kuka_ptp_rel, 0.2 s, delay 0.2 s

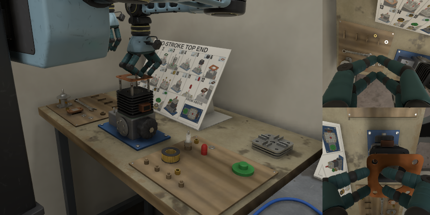R joints 83 11 -93 96 -97 86 96, 399 40 185, 0 -1 -100, -98 20 0, 19, tips 19 -18 109, 19 17 109, -19 18 109, -19 -18 109. L joints 100 58 -102 97 -85 86 -52, 497 293 244, 0 0 -100, 0 -100 0, 0, tips 19 8 129, 19 -5 128, -19 -6 128, -19 7 129. Torso joints 841. Base. Camera -278 -561 412, 74 57 -34, 61 -79 0

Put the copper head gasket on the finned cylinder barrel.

R: PTP_REL {A1 -0.41, A2 -0.07, A3 -0.39, A4 -0.17, A5 -0.44, A6 -0.43, A7 -0.01}
R: GRIP(3.9)
L: SET_thumb({thumb_x 0.0, thumb_y -13.0, thumb_z -6.7})
L: SET_index({index_x 0.0, index_y 18.6, index_z -10.4})
L: SET_middle({middle_x 0.0, middle_y 18.2, middle_z -11.1})
L: SET_ring({ring_x 0.0, ring_y -18.6, ring_z -11.5})
